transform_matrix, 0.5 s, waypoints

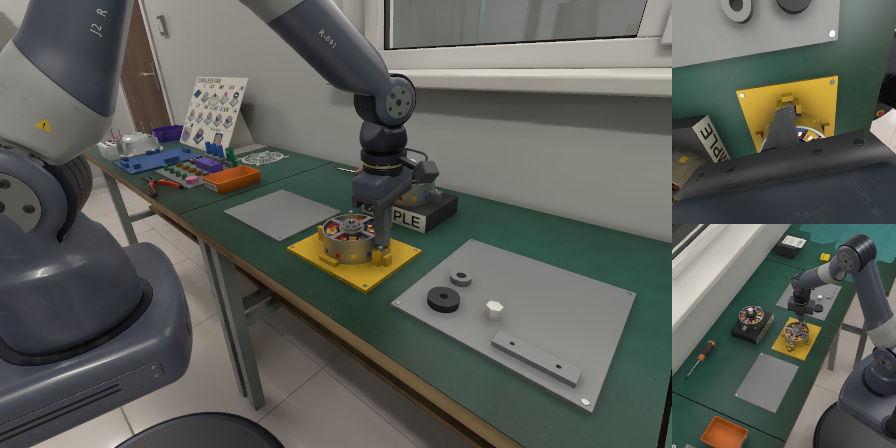R 494 -58 52, 0 0 -100, -93 -38 0, 0. Base. Camera 174 -464 343, 44 78 -45, 85 -52 -6
matrix: 0.375 -0.927 -0.003 0.494 -0.927 -0.375 0.000 -0.058 -0.002 0.003 -1.000 0.052; gripper: 0.000
base: 0.000 0.000 0.000

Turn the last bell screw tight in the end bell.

matrix: -0.535 -0.845 0.001 0.493 -0.845 0.535 -0.001 -0.064 0.001 -0.001 -1.000 0.049
